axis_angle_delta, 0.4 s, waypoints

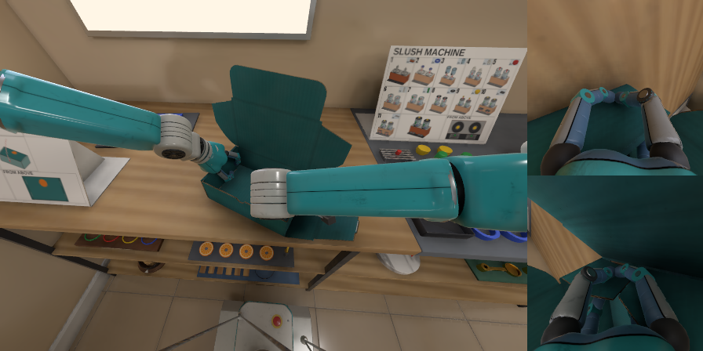R 418 -66 832, 52 -32 -79, -11 89 -44, 1, tips 0 -7 122, 7 0 122, 0 8 123, -7 0 122. L 521 136 829, 46 -30 -83, 86 37 34, 17, tips 0 8 119, 9 0 119, 0 -23 119, -21 0 121. Base. Head 4 49. Camera 153 6 1221, 65 4 -76, 7 -100 0

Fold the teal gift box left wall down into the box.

right position: -0.1 -0.3 -0.3; rotation: -0.57 -0.49 0.66 0.9; gripper: 0.0; thumb: 0.0 1.5 -1.0; index: -2.2 -0.1 -1.5; middle: 0.1 -2.4 -1.8; ring: 2.0 -0.1 -1.3
left position: 0.1 0.0 -1.4; rotation: -0.39 -0.92 0.03 2.2; gripper: 1.6; thumb: 0.0 -0.1 0.0; index: 0.0 0.0 0.0; middle: 0.0 0.0 0.0; ring: 0.1 0.0 -0.1
base: 0.0 0.0 0.0
head: 0.1 -0.1
